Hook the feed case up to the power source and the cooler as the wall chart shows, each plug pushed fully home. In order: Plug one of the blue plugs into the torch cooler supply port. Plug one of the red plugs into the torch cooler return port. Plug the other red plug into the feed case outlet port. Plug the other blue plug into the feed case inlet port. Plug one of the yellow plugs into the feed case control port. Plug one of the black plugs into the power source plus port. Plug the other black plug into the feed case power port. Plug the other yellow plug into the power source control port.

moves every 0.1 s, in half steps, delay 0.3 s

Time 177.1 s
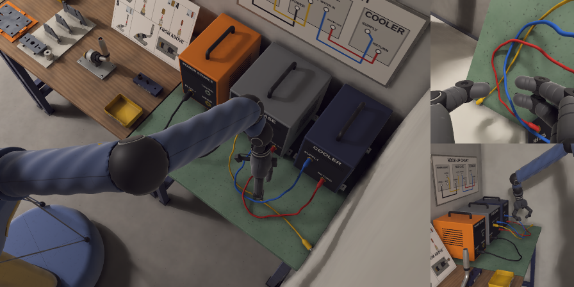C564 R540828372511596475526521594035t500470658i515528660m485528660e458689331

R584504411515532495500
R583508413515532495500
R582516416513530496500
R561538436509522495500e529572499
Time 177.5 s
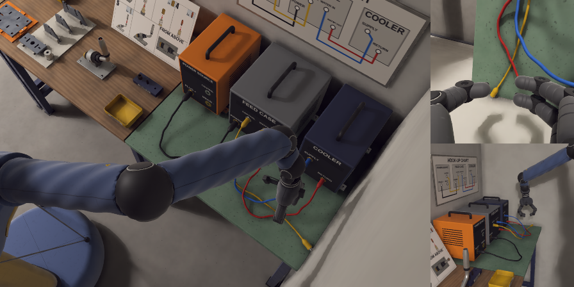C564 R560829352508599485549509586035t500470658i515528660m485528660e460698321

R535560461505514496500
R513560483
R501548496
R496524501
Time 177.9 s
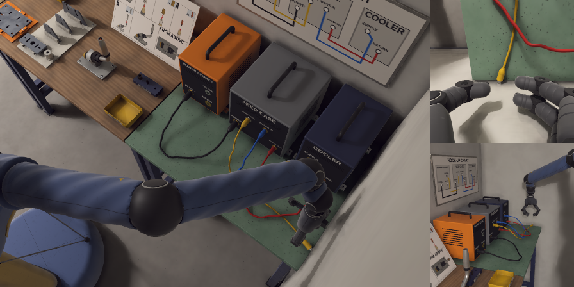C564 R575836337507599493566501576035t500470658i515528660m485528660e465710316

R496506499
hold
R496496499
hold
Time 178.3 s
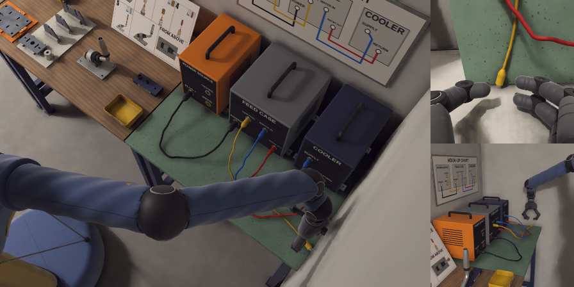C564 R577845336508599493567500575035t500470658i515528660m485528660e467718316

hold
R496496501
R494496502
hold
hold
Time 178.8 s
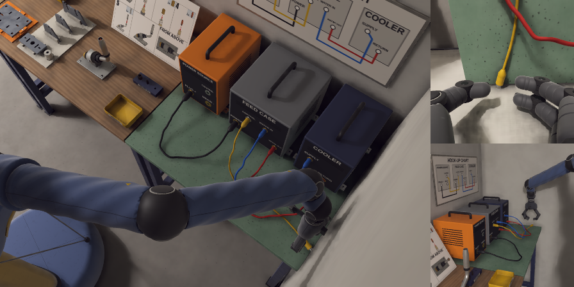C564 R577845336508599493567500575035t500470658i515528660m485528660e467718316

R499516498502502499500
R501538497
R501544497500502500500
R501536497
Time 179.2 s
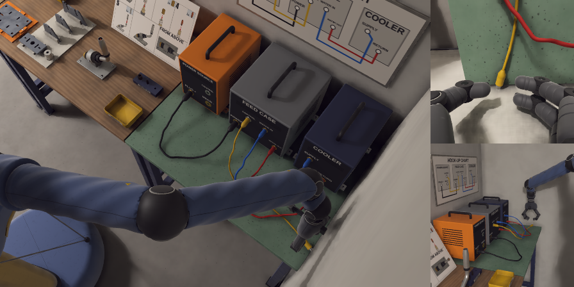C564 R577845336508599493567500575035t500470658i515528660m485528660e467718316

R499528498
R495524497
R495522497
R496524499
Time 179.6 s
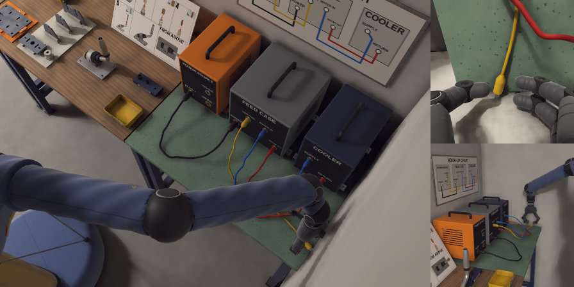C564 R578855336507599493568500574035t500470658i515528660m485528660e469724316

R497522499
R497518499
R497508499
hold
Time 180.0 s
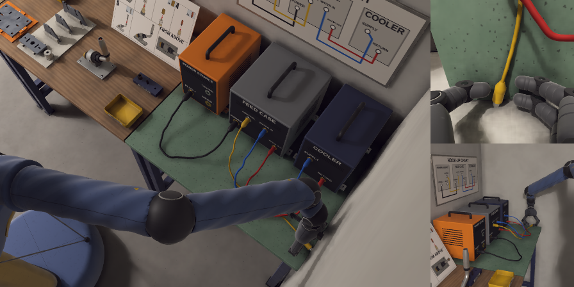C564 R577861336508599493568500574035t500470658i515528660m485528660e470728316

Ri500501502
hold
Rt500506500i500498502m500496500
Rt500505500i500497502m500495500
R493500498i500497502
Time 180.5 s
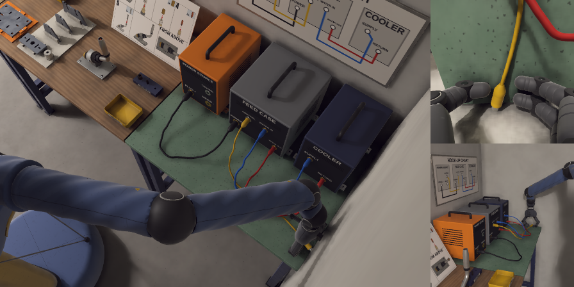C564 R578863336508599493568500574035t500470658i515528658m485528660e471730316

Rt500502500i500497501m500495500
R496500499i500497502m500495501
Rt500502500m500495500
Rt500503500i500497502m500495500
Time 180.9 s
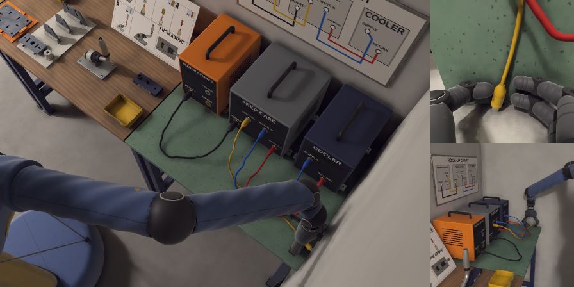C564 R578863336508599493568500573027t500475658i515525658m485524660e471730316

Rt500504500i500497502m500495500
Ri500497502m500495500
Rt500504500i500497502m500495500
Rt500499500i500497502m500499500
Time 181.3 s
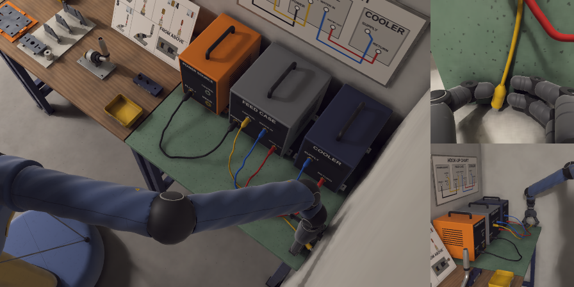C564 R578863336508599493568500573020t500477658i515521658m485518660e471730316

Rt500498500i500497502
Ri500496501
Ri500496501m500500499
Ri500496501
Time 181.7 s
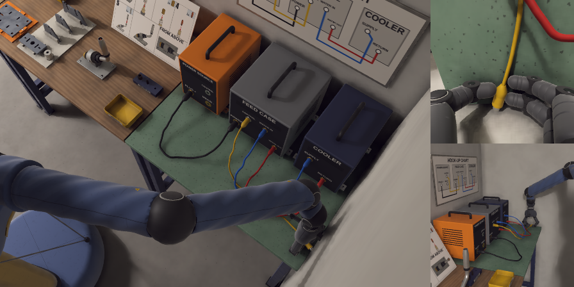C564 R578862336508599493568500574015t500479659i515517659m485516661e471730316

hold
Ri500496501
hold
Ri500496501
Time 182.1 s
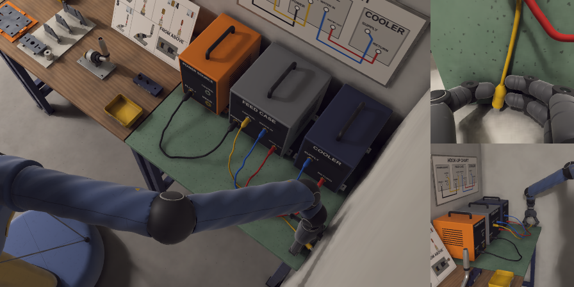C564 R578863336508599493568500574014t500478658i515513659m485516660e471730316

Ri500496501
hold
Ri500496501
Ri500496501
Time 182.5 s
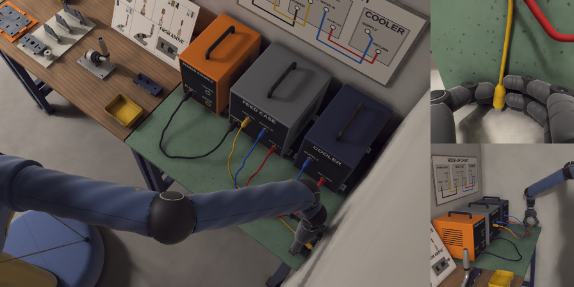C564 R578862336508599493568500573013t500477659i515510659m485516660e471730316

Ri500496501
Ri500496501
Rt500508498i500498499m500496499
Rt500513495i500494497m500492497
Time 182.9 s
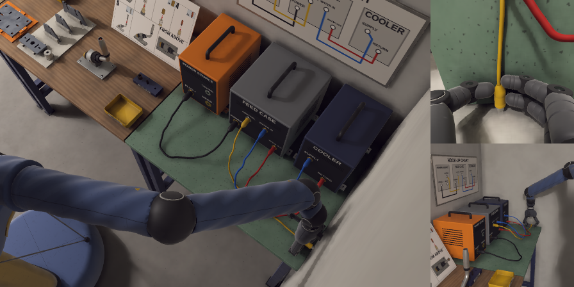C564 R578862336508599493568500573012t500477659i515507659m485516660e471730316

Rt500517492i500491494m500489495
hold
hold
R497500497i500490495m500488495
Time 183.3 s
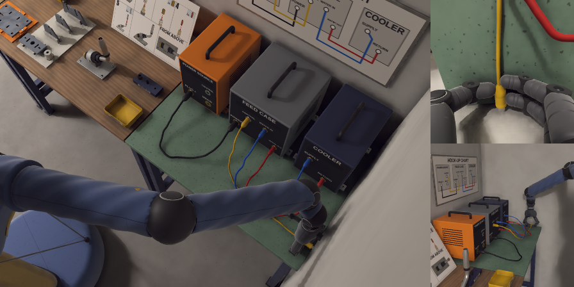C564 R578862336508599493568500573009t500479659i515506659m485516660e471730316

hold
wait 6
R495496497
R489478493500498500500
R477456487500492500500
